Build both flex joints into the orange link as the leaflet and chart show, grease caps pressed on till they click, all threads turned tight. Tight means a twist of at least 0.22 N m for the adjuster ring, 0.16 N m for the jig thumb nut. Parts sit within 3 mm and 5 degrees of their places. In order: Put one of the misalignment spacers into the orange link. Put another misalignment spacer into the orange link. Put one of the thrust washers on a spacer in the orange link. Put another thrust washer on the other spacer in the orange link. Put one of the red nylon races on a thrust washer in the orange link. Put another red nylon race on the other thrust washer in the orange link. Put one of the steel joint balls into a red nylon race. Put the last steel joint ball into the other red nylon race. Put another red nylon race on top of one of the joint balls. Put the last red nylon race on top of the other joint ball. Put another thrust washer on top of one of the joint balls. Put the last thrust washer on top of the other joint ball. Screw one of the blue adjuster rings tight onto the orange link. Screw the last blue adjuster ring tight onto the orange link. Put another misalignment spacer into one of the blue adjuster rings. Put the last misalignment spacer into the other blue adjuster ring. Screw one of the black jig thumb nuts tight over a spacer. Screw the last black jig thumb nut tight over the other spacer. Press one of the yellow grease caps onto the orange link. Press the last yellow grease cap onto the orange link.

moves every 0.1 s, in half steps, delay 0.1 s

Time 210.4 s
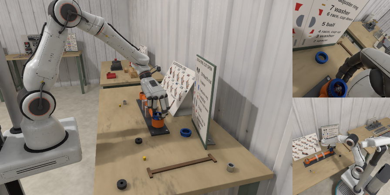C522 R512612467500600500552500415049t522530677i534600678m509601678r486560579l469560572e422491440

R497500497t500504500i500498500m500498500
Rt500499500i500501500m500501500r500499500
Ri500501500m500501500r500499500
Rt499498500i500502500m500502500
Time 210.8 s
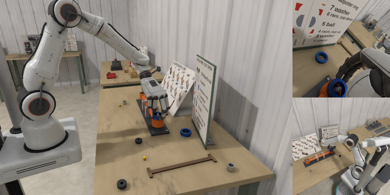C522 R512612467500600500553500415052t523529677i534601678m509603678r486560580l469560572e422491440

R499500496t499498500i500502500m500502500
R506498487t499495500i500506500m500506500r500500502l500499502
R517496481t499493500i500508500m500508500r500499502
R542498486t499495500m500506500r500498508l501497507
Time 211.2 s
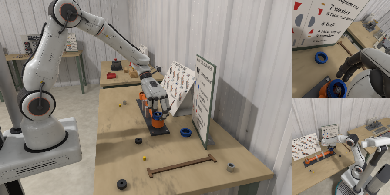C522 R513612465500600500553500415068t521520677i534608678m509609678r486559581l468559574e423491439

R562498489r500498506l501499504
R562500470t501505499l501498507
R542500445t500509499r500500503l501499506
R509498427t497510499r500500503
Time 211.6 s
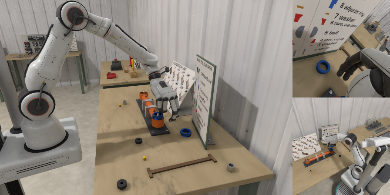C522 R525612462499600500553500415076t526514677i534611678m509612678r486557588l469556581e428494440

R475498426t493509500r500500503
R439500453t489504500i499501500r500500503
R423498491t490498500r500500503l500500501
R432500530t493492500
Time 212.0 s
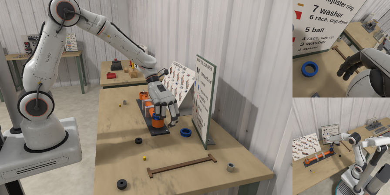C522 R516612450500600501552500415059t519531675i533611678m509612678r486557592l470556584e421488433

R456500557t497489501
R492502568t502489501
R525500566t506491501
R555500542t509496501
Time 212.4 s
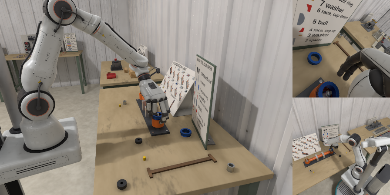C522 R511612461500600500553499415073t512518676i533611678m509612678r486557593l469556585e420489436

R569500510t510501501
R562500472t508506501
R542500445t504509500
R509498429t500511500
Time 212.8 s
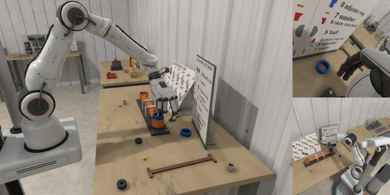C522 R524613461499600499553500415078t526513677i533611678m509612678r486557593l469556585e429494440

R475498428t495510499
R441498453
R425498490t489499500
R433500532t492493501
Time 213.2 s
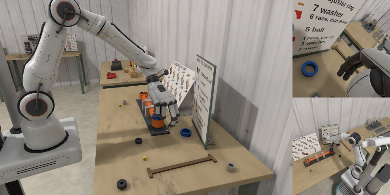C522 R518612449500600500552500415059t525532675i533612678m509612678r486557593l469556585e424490433

R455502560t495488501
R492500568t501486501
R527500567t506487501
R555500542t510495501
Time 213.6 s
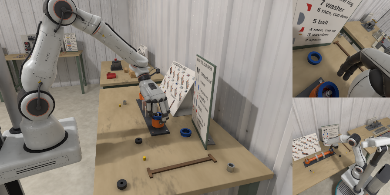C522 R511613461500600500553499415073t512517676i533612678m509612678r486557593l469556585e420489436

R567500511t510501501
R562500472t507505500
R542500445t504508500
R509498429t500509500
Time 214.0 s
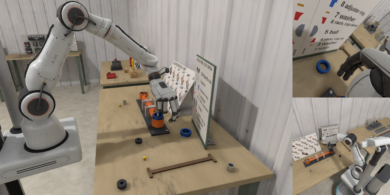C522 R524613461499600499553500415078t527513677i533612678m509612678r486557593l469556585e429494440

R475498428t495509500
R442498454t491506500
R425500490t489499500
R432500530t491492500
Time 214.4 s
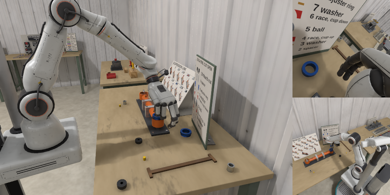C522 R516613449500600500552500415057t524534676i533612678m509612678r486557593l469556585e422489433

R453500559t494486501
R491500571t499484501
R520500569t505487501
R516500552t508495501
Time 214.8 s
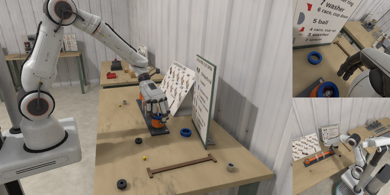C522 R511613461501600500553499415073t513517676i533612678m509612678r486557593l469556585e420489436

R497500533t508500501
R491500516t504504500
Rt501506500
hold
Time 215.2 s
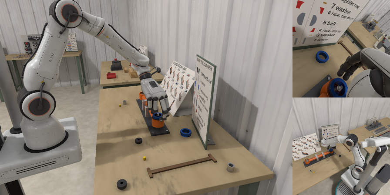C522 R512613468500600499553499415072t522519677i533612678m509612678r486557593l469556585e423491440

hold
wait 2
R497498497
R497496497
hold
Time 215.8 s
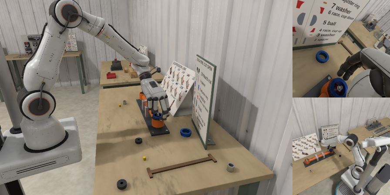C522 R512613467500600500553500415070t521521677i533612678m509612678r486557593l469556585e423491440

hold
hold
R540500495
R580500487
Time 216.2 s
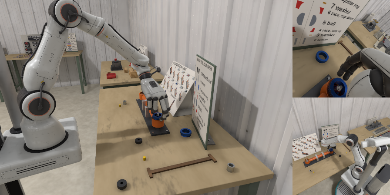C522 R515613467500600500553500415070t521521677i533612678m509612678r486557593l469556585e425492441

R586500460
R562498430
R513496409
R467496410t499502500
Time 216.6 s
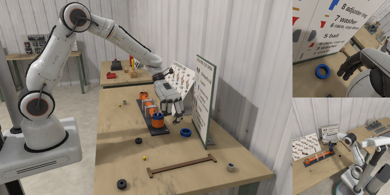C522 R528613454499600500553501415070t522521677i533612678m509612678r486557593l469556585e430494437

R429496446t499501500
R410498495
R425498541
R457500566t501496500
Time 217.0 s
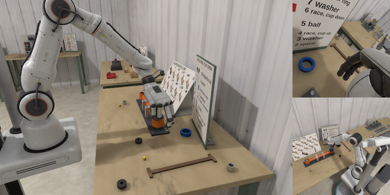C522 R513613449501600500553500415065t520525677i533612678m509612678r486557593l469556585e421488432

R494500576t503494500
R529500571
R560500551t509499501
R577500522t509504500
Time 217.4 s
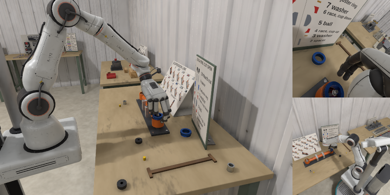C522 R514613464500600499553499415076t518515676i533612678m509612678r486557593l469556585e422490438

R576500476t506506500
R560498435t501505500
R514498411t497502500
R469496409
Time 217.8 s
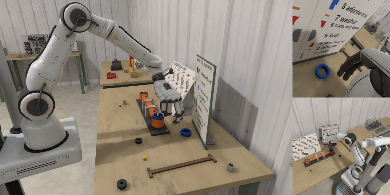C522 R528614457499600499553500415070t525521677i533612678m509612678r486557593l469556585e431495439

R429496446
R410496495
R425498541
R456500568
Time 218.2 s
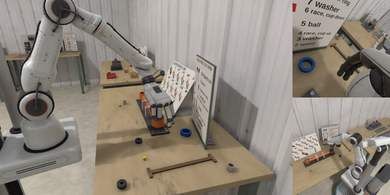C522 R513613449501600500553500415065t521525676i533612678m509612678r486557593l469556585e421488432

R494500576t502494501
R522500571t506493501
R518500553t510497501
R498500532t510502501
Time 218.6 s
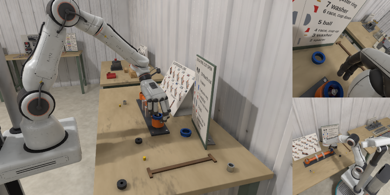C522 R513613464500600499553499415074t518517677i533612678m509612678r486557593l469556585e422490438

R491498516t503503500
R495498504t499502500
Rt497502500
Rt498501500
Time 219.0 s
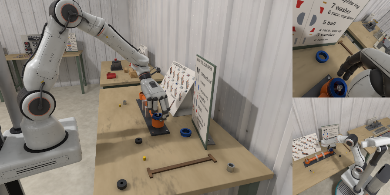C522 R512614467500600500553500415070t522521677i533612678m509612678r486557593l469556585e423491440

Rt499503500i500497500m500497500
Rt500505500i500495500m500494500
hold
Rt500505500i500495500m500494500
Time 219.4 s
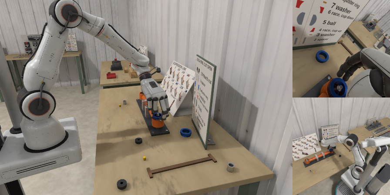C522 R512614467500600500553500415062t522524677i533608678m509607678r486557593l469556585e423491440

Rt499504500i500495500m500494500
Rt499504500i500495500m500494500
Rt500505499i500495500m500500499
Rt500501499i500495500
Rt500505499i500498500m500496499
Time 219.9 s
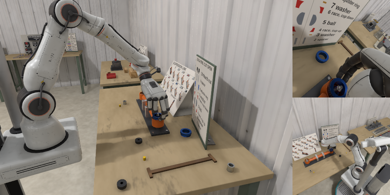C522 R512614467500600500553500415052t521529677i533602678m509603678r486557593l469556585e423491440

Rt501515498i500494499m499490498r500500497l501500497
Rt502525495i499490497m499486496r500500496l501501496
Rt502526494i499488497m499486496r500500496
R497498499500502500500t502527494i498487497m500484496r499500496l501501496
R497498499500514500500t502526494r499500496
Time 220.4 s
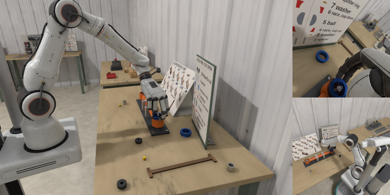C522 R512614467500600500553500415049t521531676i534600678m509602678r486557589l470557581e423491440

R497498499502528499500r500501496l501501497
R497498499502544499500m499484495r500501496l500501497
R497498497500554500500
R497498499501552502500t506526494r500501496l500501497
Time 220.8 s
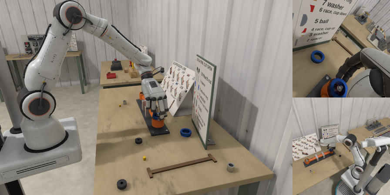C522 R512614467501600500535500406049t519531676i534600678m510603679r486558585l470558577e426494443

R497498499501542502500
R497498499500534500500l500501497
R497498499500530500500t507526494r499502498
R497498499501518502500
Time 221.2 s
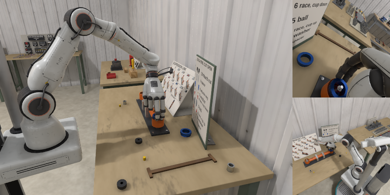C522 R512614467500600499504499400049t518532676i534600678m509603679r486559581l469559574e433499447

hold
R495498498502504499500t510526494r500501499
hold
hold
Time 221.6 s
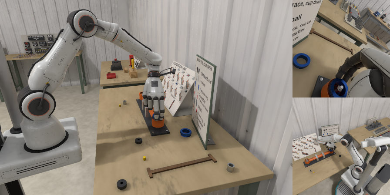C522 R512614467500600500497500400049t517532676i534600678m509603679r486560579l469559572e435500447

Rt508520496i498491498m499487496
R497498499501502502500t503507499i499497499m500496499
Rt500499500i500501500m500501500
Rt500499500i500501500m500501500
Rt500498500i500501500m500502500
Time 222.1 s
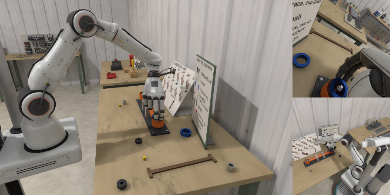C522 R512614467500600500497500400052t517530676i535602678m509604679r486561579l469559572e435500447

R497494499t500498500i500502500m500502500
R497476499t501494500i499505500m500505500r500499502l500499502
R499458498t502492500i499510500m500507499
R501448497t503494500i499508500m500505499r500497509l501497507
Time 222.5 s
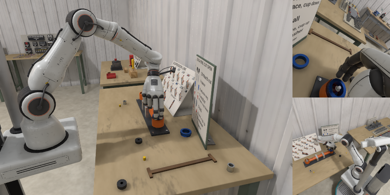C522 R512609467500600500496500400064t518524676i534608678m509610678r486560581l468559574e433499446

R499452498500502500500t503497500i500504500r500498506l501499504
R499470498l501498507
Ri500499500r500500503l501499506
R499500498l501498504
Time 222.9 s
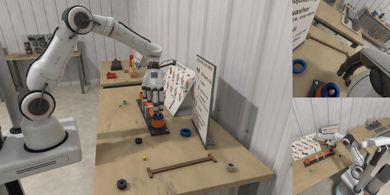C522 R512602467500600500495500400070t521521676i534612678m509612678r486558587l469556581e431497445

Rr500500503l501500502
Rr500500502
Rt501496501i499506501m499493498l500500501
Rt500485502i495518502m498475484r500500501
Rt501479502i493524501m498457459r500500502
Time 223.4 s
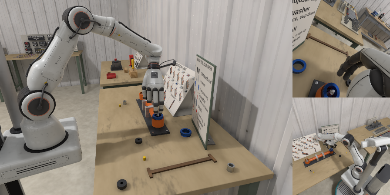C522 R512602467500600500495500400072t521518677i533616679m508607676r486558591l470555584e432498445

Rt500470498i492527498m500461439
Rt500478497i492518497m501480449r500500502
Ri495510497m501494478
Rm501499492
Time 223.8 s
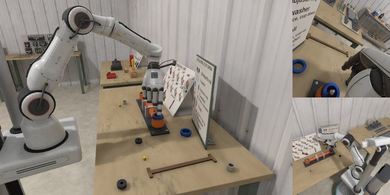C522 R512603467500600500495500400098t521486676i523647677m508562610r486557593l469555584e432498445

Rm501500497
R501500497500498500500t500502501i499497501
R516508490501494497500t500508501i499492500
R532518483500488494500t500513501i500489500
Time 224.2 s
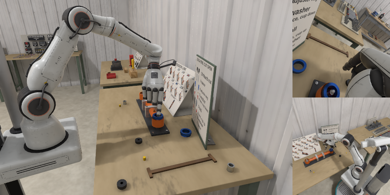C522 R512603467500600500496500400097t521485675i522644678m509562606r486557594l469555584e432498445

R547526475499482492500t500513501i500490500
R556530472501478491500i500490500
R562532470502476489500i500488500
R564532470502476489500t500502498i500490500
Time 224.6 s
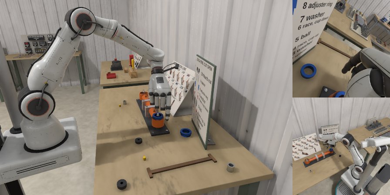C522 R524609462505600500511500401073t521501678i521627678m509562606r486557594l469555584e435499444

R576540463504472486500t500508499i500490500
R585546458503468484500t500511500i500496500
R570538465504474486500t500512500i500496500
R545524478503482490500t500502500i500497500m500500499
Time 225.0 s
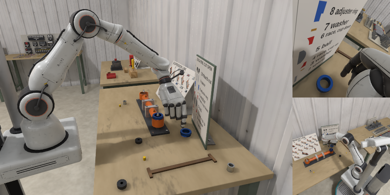C522 R542619455513599504532500405058t521510677i521617678m509562606r486557594l469555584e441502440

R521508488502490493500t500509500i501487499m500500497r500500498l501501498
Rt500503500i500500499m499500500r499500500l501500500
Rt500504500i500504500m500500501r500500501
Rt500501500l500500501
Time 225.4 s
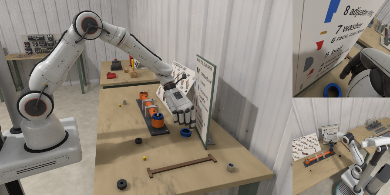C522 R546621453515599506538500407047t521517677i522608678m509562604r486557593l470556583e442502440

R499500498
R499508498
R500516500
R500526500
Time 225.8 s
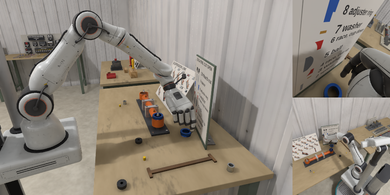C522 R546622453516599506537500407050t521518677i521615678m509562606r486557594l470555585e442502440

R502534499
R502534499
R500528500
R500518500
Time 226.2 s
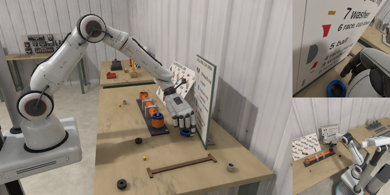C522 R547629453516599506537500407049t521518677i522615678m509562606r486557594l470556585e445506441

R500510500
R499504498
hold
R497498499
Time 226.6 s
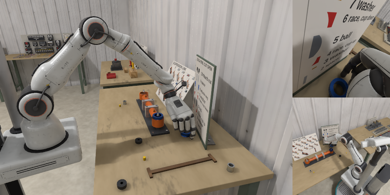C522 R547632453516599506537500407049t521518677i522615678m509562606r486557594l470556585e446507442

hold
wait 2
Rt500507500i500494500
Rt500513500i500489500
Rt500513500i500488500
